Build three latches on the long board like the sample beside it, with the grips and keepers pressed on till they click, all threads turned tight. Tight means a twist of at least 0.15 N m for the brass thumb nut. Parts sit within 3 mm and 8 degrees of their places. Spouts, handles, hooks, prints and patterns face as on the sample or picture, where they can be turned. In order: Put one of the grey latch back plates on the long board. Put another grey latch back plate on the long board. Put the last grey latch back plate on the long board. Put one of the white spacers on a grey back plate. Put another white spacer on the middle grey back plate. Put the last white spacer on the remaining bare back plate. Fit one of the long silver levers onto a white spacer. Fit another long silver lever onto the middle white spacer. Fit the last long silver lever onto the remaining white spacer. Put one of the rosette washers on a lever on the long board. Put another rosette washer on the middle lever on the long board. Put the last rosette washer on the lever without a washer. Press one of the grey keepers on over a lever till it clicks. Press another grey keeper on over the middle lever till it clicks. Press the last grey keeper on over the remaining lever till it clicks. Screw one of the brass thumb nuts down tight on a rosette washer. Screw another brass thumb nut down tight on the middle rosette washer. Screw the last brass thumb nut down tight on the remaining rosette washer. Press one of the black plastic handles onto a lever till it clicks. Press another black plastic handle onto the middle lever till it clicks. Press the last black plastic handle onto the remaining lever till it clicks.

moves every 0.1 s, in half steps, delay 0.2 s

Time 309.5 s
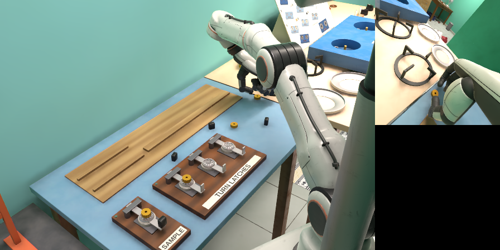C535 R559681549500600499596500473017t524539655i524594657m509561605r486558593l470556585e554604455

hold
hold
hold
R500500498
hold
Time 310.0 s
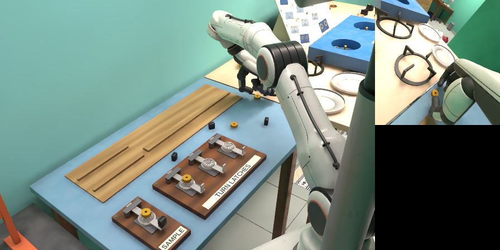C535 R558681549499600500596501473017t524539655i524594657m509561605r486558593l470556585e555603454

hold
R500498498
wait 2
R499500496500500498500
R499502496
R499506496
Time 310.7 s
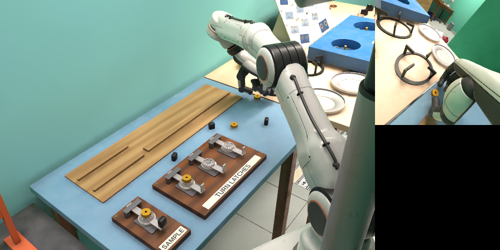C535 R558681549499600500596501473017t524539655i524594657m509561605r486558593l470556585e554603454

R502506498
R502506498
R502506498
R500506498
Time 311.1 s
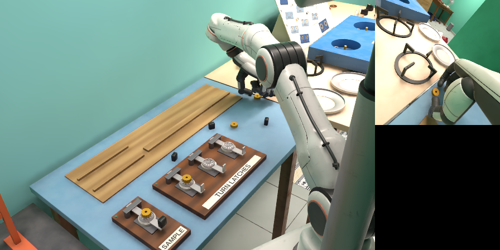C535 R558682548500600499596500474017t524539655i524594657m509561605r486558593l470556585e554603454

R500506500
R500506500
R502506498
R502506498
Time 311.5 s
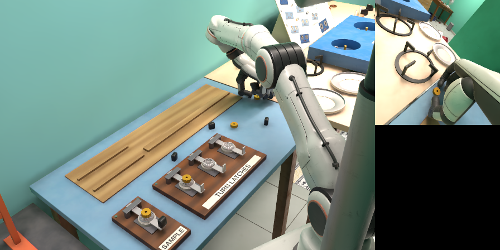C535 R558684548500600499596500473017t524539655i524594657m509561605r486558593l470556585e554604454

R502504500
hold
R500502498
R500498498
hold
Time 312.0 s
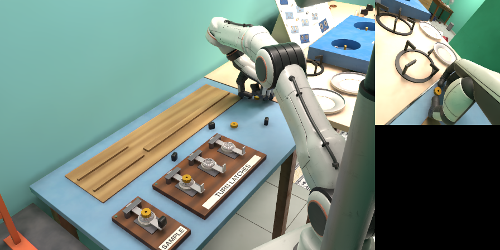C535 R558685548500600500596500473017t524539655i524593656m509561605r486558593l470556585e554604454

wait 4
Rt500508499i500496500
Rt500509499i500495500
hold
Rt500501500i500495500
Rt500494500i500499500
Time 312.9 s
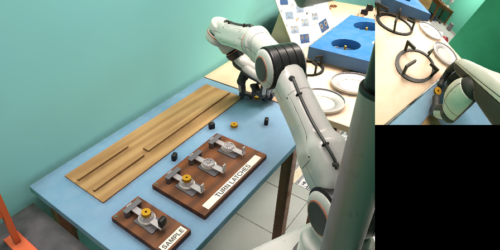C535 R558685548500600500596500473009t524545654i524591656m509561605r486558593l470556585e554604454

Rt500497499i500498499m500501500
Rt501503499i501495498m500501497r500500497l501500497
Rt501506499i501493498m500500495r500500496l501501496
Rm500500495r500500496
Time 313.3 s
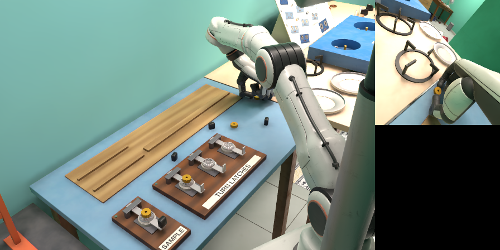C535 R558685548500600500596500473010t524543654i525589656m509561605r486558593l470556585e554604454

Rt500505498m500500495r500500496l501501496
Ri501495498m500500496r500500496
Rm500500496r500501496l500501497
Rm500500496r499501496l500501497
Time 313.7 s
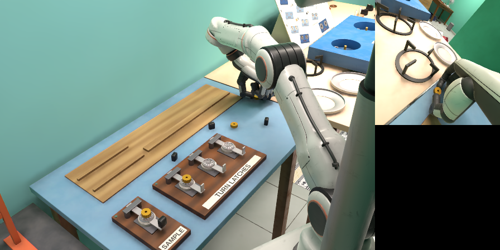C535 R558685548500600500596500473006t525546654i525586656m509562598r486558588l470557580e554604454

Rm500500496r499501496l500501497
Rm500500496r500501496l500501497
R502496498
R502490498m500502498r500502498l500501498
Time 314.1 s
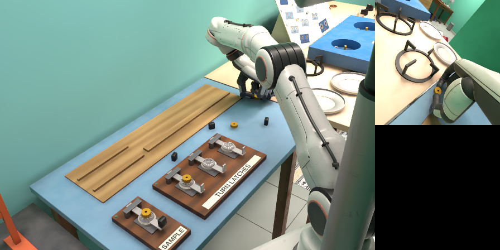C535 R558685548500600500596500473006t524546654i525586656m509562593r486558583l470558575e554604454

R499478496502498500500
R495458489502492500500
R488442474500484500500m500501499r499501499
R477436450500476498500
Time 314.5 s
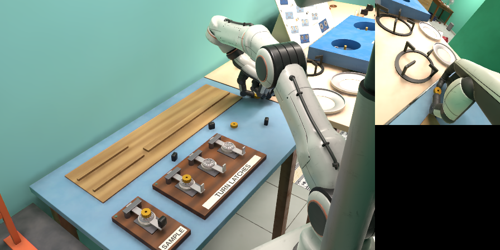C535 R558683548500600500597500474007t524546654i525586656m509563590r486560580l469559573e554602454

R467446427500472498500
R460460415500468500500
R460476411500466500500
R457486407498466498500
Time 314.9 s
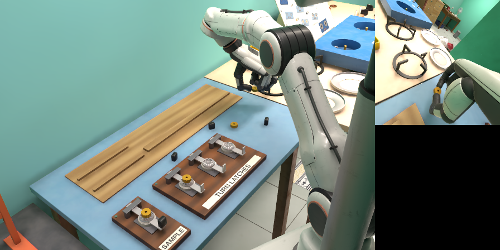C535 R553671539500600500600500490007t524546654i525586656m509564589r485561580l469560573e554586441

R457490407498466498500
R455496408498466500500
R457498407498466500500
R457498409498468500500
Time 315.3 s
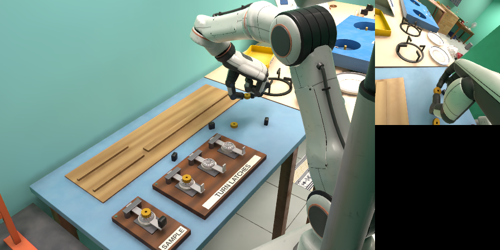C535 R544668519501600501599499516007t524546654i525586656m509564589r485561580l469560573e555571420

R457498409498466500500
R460498411498466500500
R459498409498466500500
R457498409498466500500
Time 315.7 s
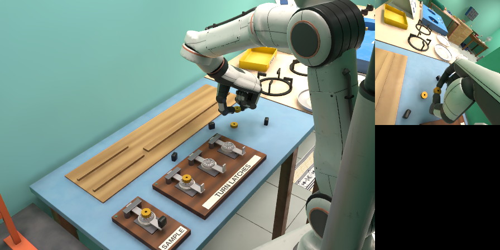C535 R534668500501600501591499541007t524546654i525586656m509564589r485561580l469560573e560563402

R458498411498466500500
R457500409498466500500
R457502409498466500500
R456504412497466503500
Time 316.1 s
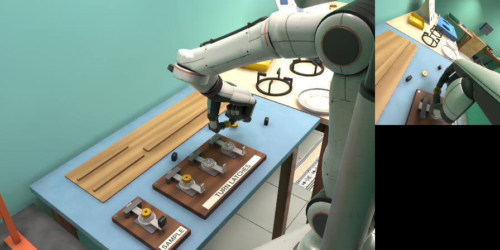C535 R524668480501600501577498563007t524546653i525586656m509564589r485561580l469560573e567559388

R458508415497468503500
R465510428496472501500
R473512445496478501500
R482514467497486503500
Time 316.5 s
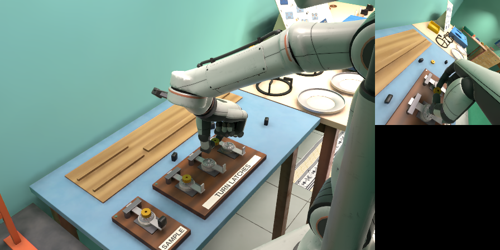C535 R515669460501600502559498581007t524546653i525586656m509564589r485561580l469560573e576559379

R492512483498492502500
R497506495
hold
hold
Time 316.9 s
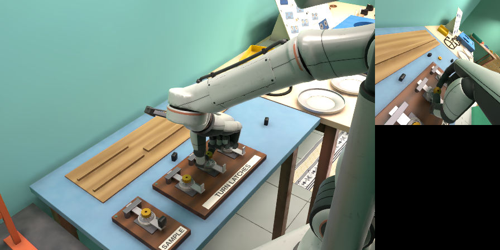C535 R511672452501600502548498588007t524546653i525586656m509564589r485561580l469560573e579559378

R502498502498500500500
hold
hold
R502502502
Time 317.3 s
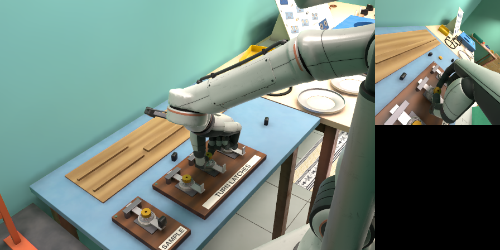C535 R510672452501600501548499588007t524546653i525586656m509564589r485561580l469560573e579559378

R504502501
R504502501
hold
R500502500
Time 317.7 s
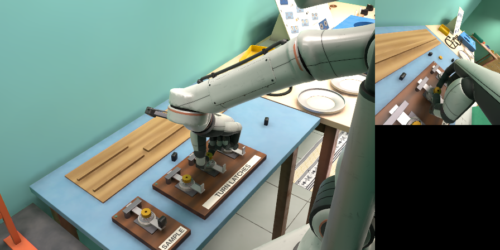C535 R511673452501600500548499588007t524546653i525586656m509564589r485561580l469560573e579559378

R500504500
R502504500
R502504500
R502504500
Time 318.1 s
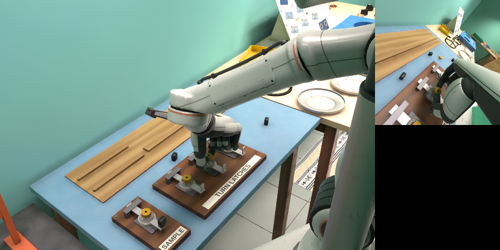C535 R511673452500600500548499588007t524546653i525586656m509564589r485561580l469560573e579559378

R502504500
R502504500
R500506502
R500508502
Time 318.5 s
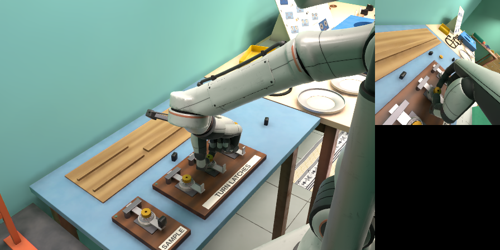C535 R511675452501600500548499588007t524546653i525586656m509564589r485561580l469560573e579559378

R500508500
R502498500
hold
hold
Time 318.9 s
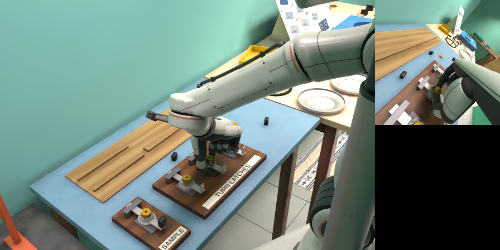C535 R511676452500600501548499588007t524546653i525586655m509564589r485561580l469560573e578559378

hold
Rt502505499
hold
R500500500500506500500
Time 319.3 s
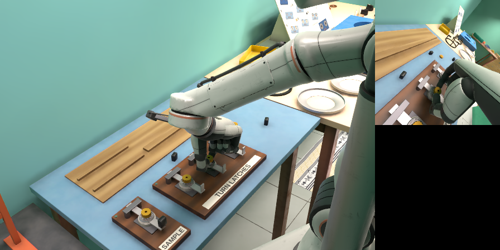C535 R511675452500600500548499588007t524546653i525586656m509564589r485561580l469560573e578559378

R500500500500520500500
R500502498500532500500
R500502498500536500500
R500502498500538500500
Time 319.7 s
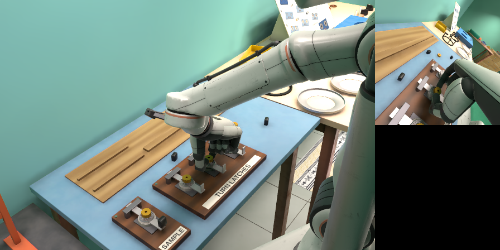C535 R511675452500600501556499583007t525546654i525586656m509564589r485561580l469560573e576559379

R500500498498538500500
R498500498498538500500
R498502500500536498500
R499498496500522498500t500502500i501496499
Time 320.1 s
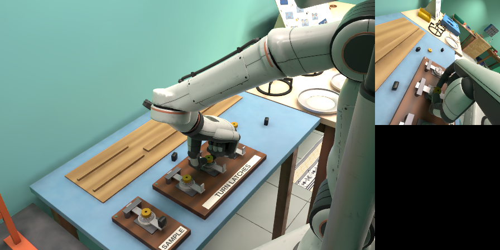C535 R511675451500600501577500564007t526547654i525586656m509564589r485561580l469560573e569559383

R498490490498496500500t500501500i500499500
R500486482498472500500t500499500i500500499
R505490474500464500500i500499499
R513494483500464502500t500499500
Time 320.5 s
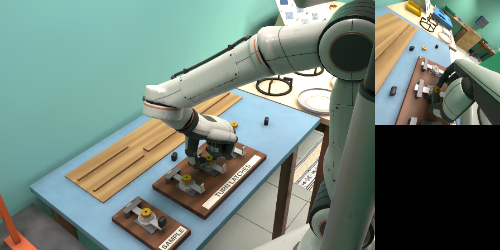C535 R510674450500600500582500558008t526547654i525589658m509564589r485561580l469560573e565559386

R525496513500464502500
R528496533500462500500i501496498
R508498527500464500500i500499499m500499504r500499502l500499502
R485498514502470500500t500502500m500499507r500497504l500500504
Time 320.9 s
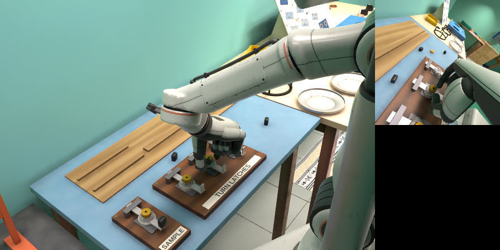C535 R514673450500600500563500578009t525546654i525588656m509564589r485561580l469560573e576559380

R472500514502484500500i500501500m500498507
R473500518r500499503l501500502
R481502525t502504499r500500502l501499501
R485502516t502505498r500500502
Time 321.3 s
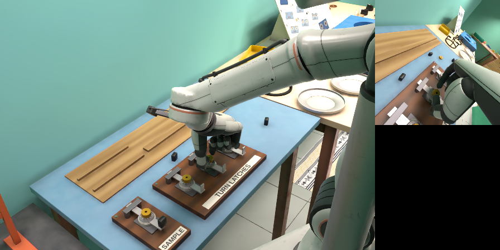C535 R510673453500600500548500588010t524543655i525587656m509562596r486558584l468559576e579559378

R480500484t501505498l500499501
R482498465t500501499m500500501r500500502l500499501
R503500475t499499501m500500505r500500503l500500502
R523500491t499498501m500500506l501500502
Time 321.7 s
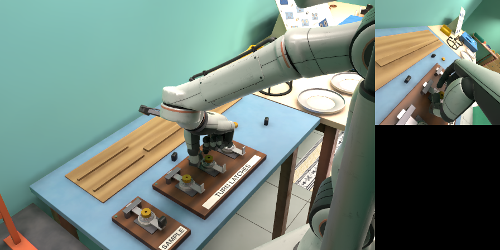C535 R506673453500600500548500588006t526548653i525588656m509562597r486558586l469558578e575559380

R535500490i499500501m500500505r500500503l501500502
R538502479r500500503l500500502
R527502475i500496499r500500503l500499502
R519502485i500495499
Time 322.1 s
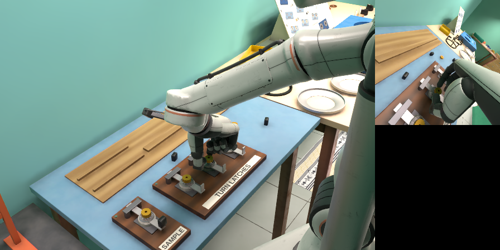C535 R510673451500600500548500588009t525546654i525591657m509562603r486558589l469558580e578559378

R522502516l501499501
R520500534i500496499l501499501
R501500524i500499499m500500501r500500501l501499501
R479498509i500501500l501499501
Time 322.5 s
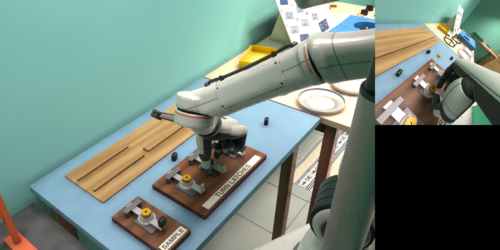C535 R515674451500600500548500588007t525546654i525587657m509562603r486558592l469557582e583559376

R470500511l501499501
R471500519
R479500523t503504499l500500501
R483500514
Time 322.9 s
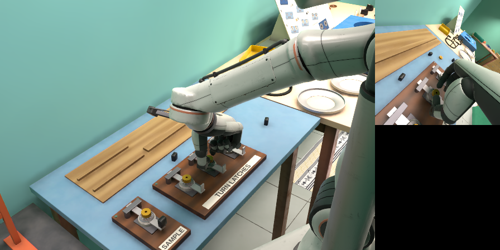C535 R511673453500600500548500588011t523543655i525588657m509561604r486557593l470555584e579559378

R480500484t502505499
R484500465t500501500m500500501r500500501
R503500477t499499500
R523500493
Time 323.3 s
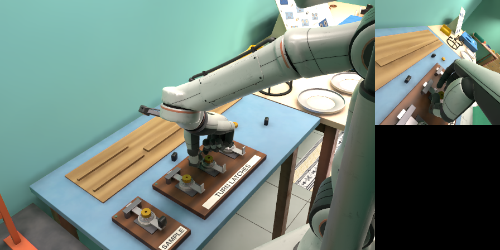C535 R506674453500600500548500588006t526547654i525588657m509561604r486557593l470555584e575559380

R535500490
R534500480
R523500474i500496499
R519502485
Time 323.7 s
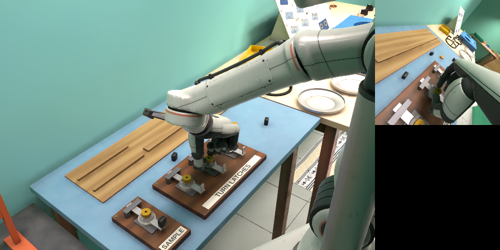C535 R510673451500600500548500588009t525546654i525591657m509561605r486557594l470555584e578559378

R522502516i501494498
R520500534
R501500524i500499500
R481500508i499501500
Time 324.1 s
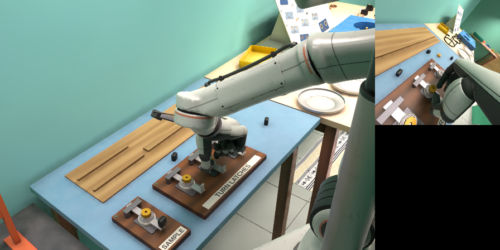C535 R515674451500600500548500588007t525546654i525587656m509561605r486557594l470555584e583559376

R470500511
R471500519i500501500
R479500523t503504499
R483502514t502505499
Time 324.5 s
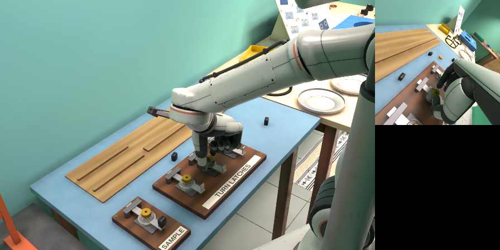C535 R511674453500600500548500588011t523543655i525587656m509561605r486557594l470555584e579559378

R480500484t501505499
R482498465t500501500
R503498477t499499500
R523500493
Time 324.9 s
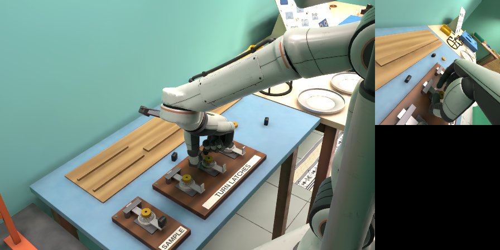C535 R506674453500600500548500588006t526547654i525588656m509562605r486557594l470555584e575559380

R535500490
R536502480
R525502476i500496499
R519502485
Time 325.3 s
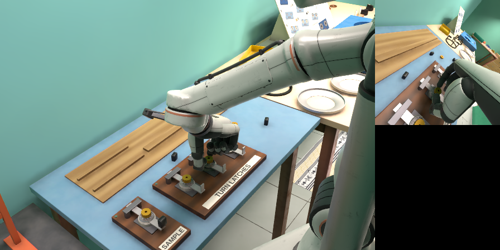C535 R510674451500600500548500588009t525546654i525591657m509562605r486557594l470555584e578559378

R521502514i500495499
R520500533
R501498522i500499500
R479498509i500501500
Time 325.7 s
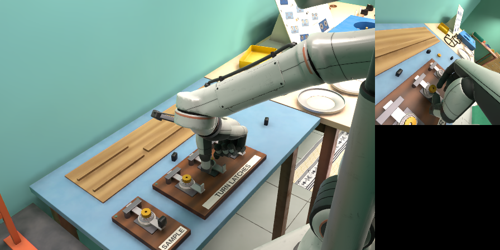C535 R515674451500600500548500588007t525546654i525587656m509561605r486557594l470555584e583559376

R470500511t502502500
R471500519
R479500525t503503499
R485500514t503504499
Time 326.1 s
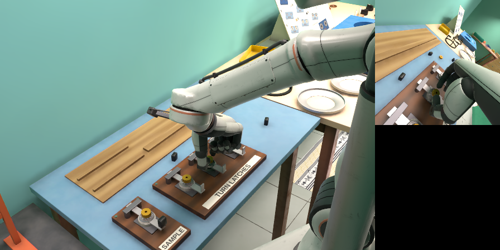C535 R510674453500600500548500588010t523543655i525588656m509561605r486557594l470555584e579559378

R480500484t502505499
R482498465t500501500
R503500477t499499500
R521500495
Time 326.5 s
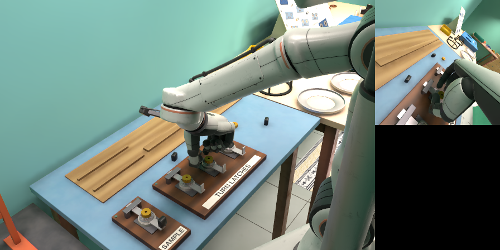C535 R506674453500600500548500588006t526547654i525588656m509561605r486557594l470555584e575559380

R530500504t499499500
R527502502
R515500501
hold
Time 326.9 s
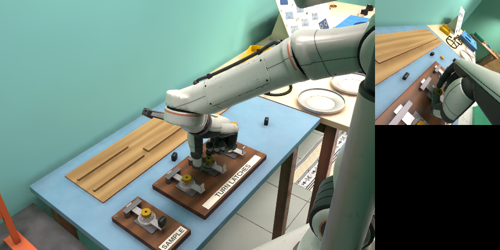C535 R509674452500600500548500588008t525546654i525589657m509561605r486557594l470555584e577559379

hold
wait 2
R502500502
hold
R502498502
